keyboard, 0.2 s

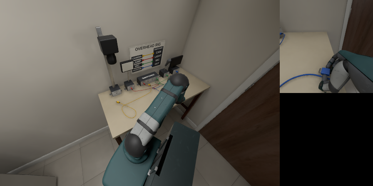R 398 766 638, -14 78 61, 99 11 9, 13, tips 15 26 108, 18 64 108, 6 44 74. Base. Head -59 47. Camera 1629, 0 73 69, 100 0 0

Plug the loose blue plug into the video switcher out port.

> d1 s3 thumb 1 2 -1
